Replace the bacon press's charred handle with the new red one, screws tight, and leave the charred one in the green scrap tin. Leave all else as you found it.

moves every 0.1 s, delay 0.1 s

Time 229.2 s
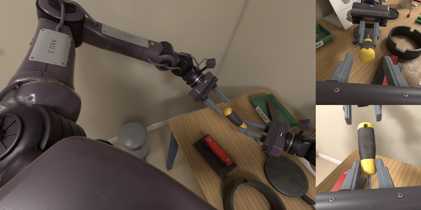C554 R577619316426532559562500578026e623555206 L560606328571545447440501420052e443539341

R520517522493513495500 L493496504
R524520525492515494500 L499499500
R524520525491516494500
R523520525491516494500
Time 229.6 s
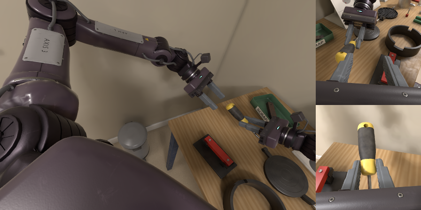C554 R586627327441544568576503565026e622556210 L557604330571545446439501420052e439538339

R523519525491516494500
R523519524491516494500
R523519524492516494500
R522521522492515494500
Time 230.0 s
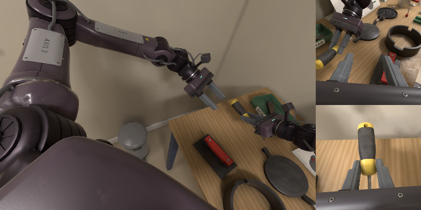C554 R596636338462558572590503544026e620557219 L557604330571545446439501420052e439538339

R520525519493513494500e488506530
R514528513495509496500
R506530505498505498500
R501526499
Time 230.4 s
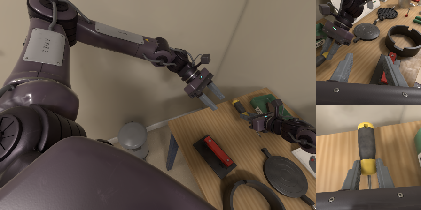C554 R604649346478566571596500529026e616561229 L557605330571545446439501420052e439538339

R500517498
R500508498
hold
hold
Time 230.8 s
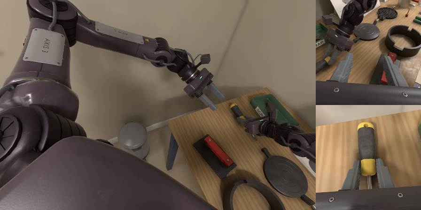C554 R604656345479566572596500528026e614566232 L557605330571545446439501420052e439538339

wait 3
L500499498
R500498498
hold
L499499498
R500499499
